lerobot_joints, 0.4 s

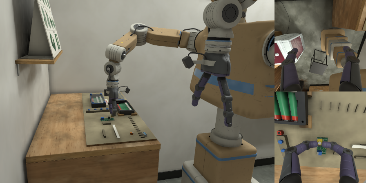R joints 100 28 -124 82 -62 11 53, 445 -288 26, 0 0 -100, -3 100 0, 8, tips 0 -14 130, 0 11 130. L joints 140 40 -112 135 -71 33 -86, 279 254 233, 0 0 -100, 0 -100 0, 126, tips 0 75 146, 0 -74 147. Torso joints 500. Base. Camera 611 721 413, -27 -93 -25, -96 27 4
{"right_j1.pos": 100.1, "right_j2.pos": 27.8, "right_j3.pos": -123.7, "right_j4.pos": 82.4, "right_j5.pos": -61.6, "right_j6.pos": 11.4, "right_j7.pos": 53.2, "right_grip.pos": 6, "right_thumb_x.pos": 0.0, "right_thumb_y.pos": -13.6, "right_thumb_z.pos": 130.1, "right_index_x.pos": 0.0, "right_index_y.pos": 11.0, "right_index_z.pos": 130.3, "left_j1.pos": 139.7, "left_j2.pos": 40.0, "left_j3.pos": -111.7, "left_j4.pos": 135.5, "left_j5.pos": -71.4, "left_j6.pos": 33.0, "left_j7.pos": -86.1, "left_grip.pos": 100, "left_thumb_x.pos": 0.0, "left_thumb_y.pos": 74.6, "left_thumb_z.pos": 146.0, "left_index_x.pos": 0.0, "left_index_y.pos": -74.1, "left_index_z.pos": 146.5, "t1.pos": 499.9, "forward.pos": 0.0, "left.pos": 0.0, "turn_left.pos": 0.0}

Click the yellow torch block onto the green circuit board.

{"right_j1.pos": 98.3, "right_j2.pos": 27.2, "right_j3.pos": -124.4, "right_j4.pos": 80.8, "right_j5.pos": -60.0, "right_j6.pos": 10.8, "right_j7.pos": 52.8, "right_grip.pos": 0, "right_thumb_x.pos": 0.0, "right_thumb_y.pos": -1.1, "right_thumb_z.pos": 122.0, "right_index_x.pos": 0.0, "right_index_y.pos": -9.0, "right_index_z.pos": 117.3, "left_j1.pos": 139.4, "left_j2.pos": 39.9, "left_j3.pos": -111.9, "left_j4.pos": 135.6, "left_j5.pos": -71.2, "left_j6.pos": 32.6, "left_j7.pos": -85.9, "left_grip.pos": 100, "left_thumb_x.pos": 0.0, "left_thumb_y.pos": 74.6, "left_thumb_z.pos": 146.0, "left_index_x.pos": 0.0, "left_index_y.pos": -74.1, "left_index_z.pos": 146.5, "t1.pos": 502.2, "forward.pos": 0.0, "left.pos": 0.1, "turn_left.pos": 0.0}
